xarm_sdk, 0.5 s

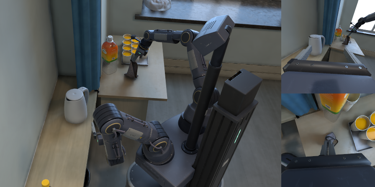R 678 -289 168, 34 23 -91, 55 -84 0, 3. L 320 267 239, 88 -48 -7, -48 -88 4, 110. Camera -473 954 1403, 48 -56 -67, -71 -70 9
right.set_servo_cartesian([677.8, -288.8, 168.3, -179.9, -24.2, 33.3])
right.set_gripper_position(24)
left.set_servo_cartesian([320.5, 267.0, 239.5, 150.5, -85.3, 0.9])
left.set_gripper_position(850)

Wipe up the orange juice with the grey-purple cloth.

right.set_servo_cartesian([635.4, -222.9, 67.2, -180.0, -24.2, 33.2])
right.set_gripper_position(0)
left.set_servo_cartesian([320.7, 266.9, 239.5, 150.8, -85.4, 0.6])
